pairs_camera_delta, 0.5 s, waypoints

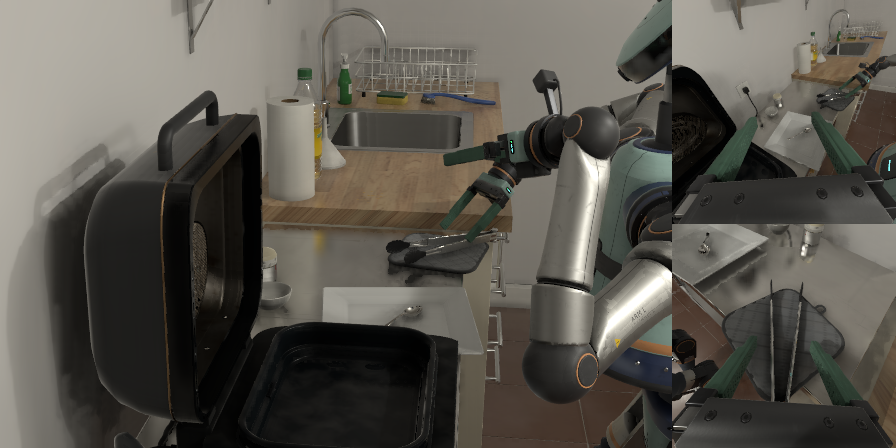R 260 12 2053, -65 75 -13, -50 -30 81, 78. L 202 -96 1384, -49 6 87, 87 -9 49, 80. Camera 760, 0 -94 -34

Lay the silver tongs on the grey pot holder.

R: position x=+46 y=-87 z=-2 rotation rx=+3.1 ry=+2.1 rz=-5.2 grip=+2 | L: position x=+0 y=+0 z=+0
